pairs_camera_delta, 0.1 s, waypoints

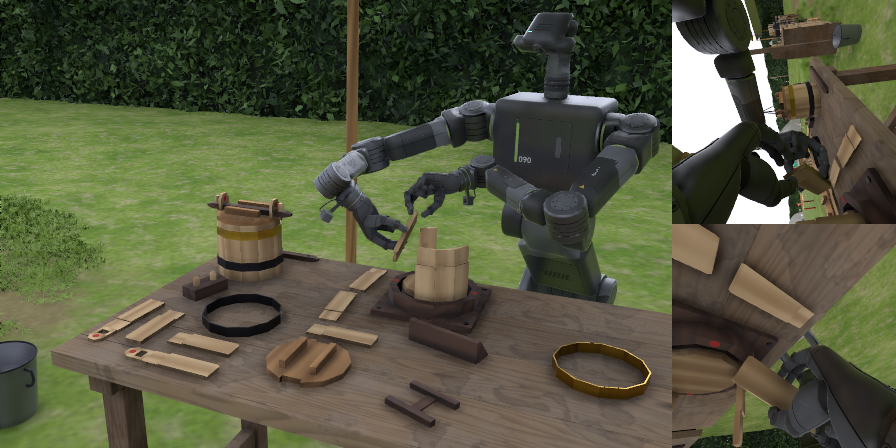R 164 30 1589, 92 29 -26, -1 68 74, 38, tips 15 21 124, 24 74 125, 7 74 125, -10 43 56, -22 42 51. L 214 -35 1645, -47 69 -56, 88 35 -32, 21, tips 15 -29 124, 24 -65 125, 6 -65 125, -10 -40 66, -21 -39 60. Base. Camera 638, 0 -95 -31

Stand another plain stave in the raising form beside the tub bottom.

R: position x=+0 y=+0 z=-1 rotation rx=-0.1 ry=-0.1 rz=+0.6 grip=-14 thumb thumb_x=+1 thumb_y=+11 thumb_z=-2 index index_x=+0 index_y=-5 index_z=-1 middle middle_x=+0 middle_y=-6 middle_z=-1 ring ring_x=+0 ring_y=+0 ring_z=+0 little little_x=+1 little_y=+0 little_z=+0 | L: position x=-9 y=+16 z=-13 rotation rx=+0.0 ry=-0.2 rz=-0.6 grip=-9 thumb thumb_x=+0 thumb_y=-5 thumb_z=+0 index index_x=+0 index_y=+4 index_z=+0 middle middle_x=+0 middle_y=+5 middle_z=+0 ring ring_x=+0 ring_y=+0 ring_z=+0 little little_x=+0 little_y=+0 little_z=+0 | base forward=+0 left=+0 turn_left=+0.0
